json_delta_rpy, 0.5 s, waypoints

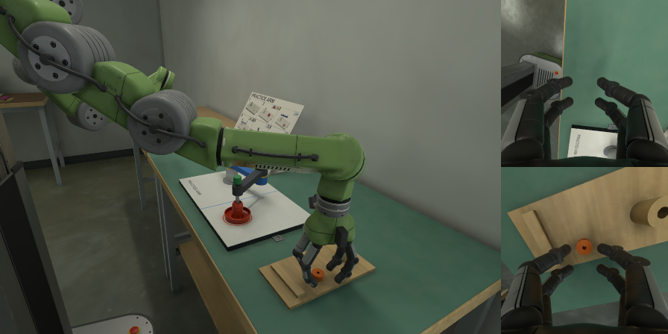R 607 -401 38, -1 0 -100, 100 -10 -1, 38, tips 18 -27 147, 18 27 147, -18 27 146, -18 -26 146. L 353 385 100, -1 1 -100, 95 30 0, 36, tips 18 26 146, 18 -26 146, -18 -26 147, -18 26 147. Base. Camera 311 -795 461, 30 88 -38, 95 -31 2

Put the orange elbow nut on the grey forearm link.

{"right": {"position": {"x": 0.4, "y": -0.3, "z": -13.9}, "rotation": {"roll": -0.1, "pitch": -0.1, "yaw": 0.0}, "grip": 0.17, "thumb": {"thumb_x": 0.0, "thumb_y": 9.3, "thumb_z": 0.0}, "index": {"index_x": 0.0, "index_y": -8.8, "index_z": 0.0}, "middle": {"middle_x": 0.0, "middle_y": -6.9, "middle_z": 0.0}, "ring": {"ring_x": 0.0, "ring_y": 6.9, "ring_z": 0.0}}, "left": {"position": {"x": -0.1, "y": 0.1, "z": 0.0}, "rotation": {"roll": 0.0, "pitch": -0.1, "yaw": 0.0}, "thumb": {"thumb_x": 0.0, "thumb_y": -0.8, "thumb_z": -0.1}, "index": {"index_x": 0.0, "index_y": -0.3, "index_z": -0.1}, "middle": {"middle_x": 0.0, "middle_y": 0.3, "middle_z": -0.1}, "ring": {"ring_x": 0.0, "ring_y": -0.1, "ring_z": 0.1}}, "base": {"forward": 0.1, "left": 0.0, "turn_left": 0.0}}
